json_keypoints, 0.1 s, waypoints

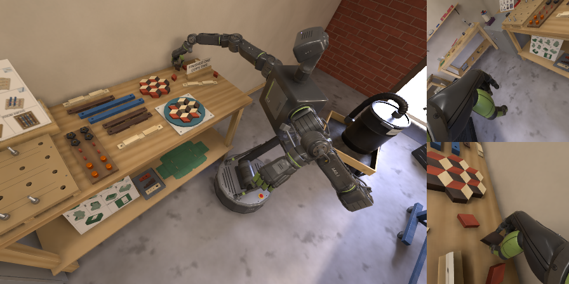R 533 -651 64, 0 -1 -100, 99 -13 0, 17, tips 15 25 124, 15 69 125, 7 44 68, -10 40 61, -21 40 55. L 335 428 282, 1 0 -100, -97 -26 -1, 29, tips 14 -16 124, 15 -77 125, 6 -43 74, -10 -41 66, -21 -39 59. Base. Camera 647 678 889, -23 -57 -79, -97 20 14
{"right": {"points": [533.7, -649.6, 184.3, 515.1, -648.5, 64.4, 551.4, -653.1, 64.3], "thumb": [15.2, 24.6, 124.1], "index": [15.3, 68.6, 125.1], "middle": [6.6, 43.7, 68.3], "ring": [-9.9, 40.1, 60.8], "little": [-21.0, 40.0, 55.3]}, "left": {"points": [333.5, 428.4, 402.5, 311.1, 422.1, 282.2, 358.6, 434.9, 282.7], "thumb": [14.5, -16.0, 124.4], "index": [15.0, -76.9, 125.3], "middle": [6.3, -43.5, 74.3], "ring": [-9.8, -40.7, 65.6], "little": [-21.1, -39.5, 59.0]}, "base": [0.0, 0.0, 0.000]}

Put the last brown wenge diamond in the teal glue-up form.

{"right": {"points": [546.7, -575.5, 200.6, 535.3, -573.4, 80.6, 557.4, -577.8, 80.5], "thumb": [16.2, 37.3, 121.1], "index": [17.0, 57.3, 122.5], "middle": [6.6, 43.7, 63.3], "ring": [-9.9, 41.1, 57.8], "little": [-21.3, 40.9, 52.0]}, "left": {"points": [333.2, 428.8, 402.5, 310.5, 422.0, 282.2, 358.8, 435.2, 282.8], "thumb": [14.6, -15.3, 124.4], "index": [14.9, -76.7, 125.3], "middle": [6.4, -43.7, 73.8], "ring": [-9.8, -40.6, 65.0], "little": [-21.6, -39.7, 57.6]}, "base": [-0.1, -0.4, 0.000]}
